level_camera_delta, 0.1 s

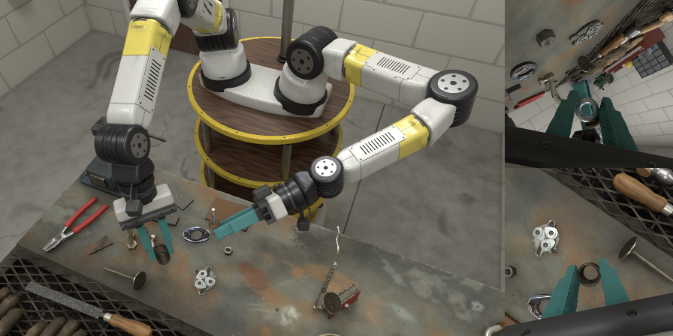R -196 753 415, 15 94 -31, -91 0 -42, 28. L -67 724 447, -89 24 -38, 10 -71 -70, 30. Camera 1722, 0 76 65, 100 0 0

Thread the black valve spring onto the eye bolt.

R507455502500500500472 L500500500500500500470
